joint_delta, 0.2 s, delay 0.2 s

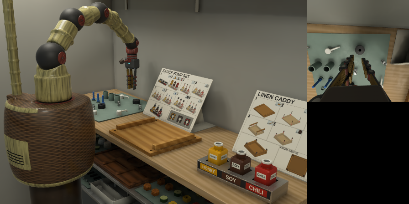R joints -11 47 25 51 0 57 23, 780 145 127, -1 0 -100, -21 -98 1, 26. Torso joints 342. Base. Camera -969 -1260 664, 78 56 -28, 58 -82 0

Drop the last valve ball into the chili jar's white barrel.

R456654415358503566542500 B500500500
